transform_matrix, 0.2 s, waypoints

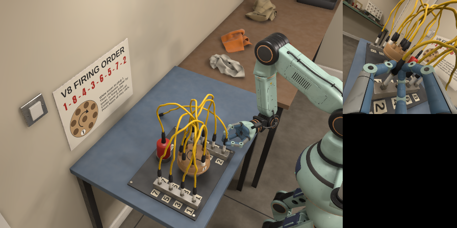R 370 135 927, 43 90 6, 90 -44 7, 8, tips 0 -17 146, 7 8 141, -4 8 140. Base. Camera 118 1008 1904, 37 -63 -69, -86 -51 1
matrix: -0.089 0.897 0.433 0.370 -0.024 -0.436 0.899 0.135 0.996 0.070 0.060 0.927; gripper: 0.008; thumb: 0.000 -0.017 0.146; index: 0.007 0.008 0.141; middle: -0.004 0.008 0.140
base: 0.000 0.000 0.000

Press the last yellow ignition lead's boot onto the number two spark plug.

matrix: -0.079 0.898 0.433 0.370 -0.018 -0.436 0.900 0.134 0.997 0.063 0.051 0.916; gripper: 0.000; thumb: 0.000 0.009 0.130; index: -0.008 -0.006 0.130; middle: 0.007 -0.005 0.131
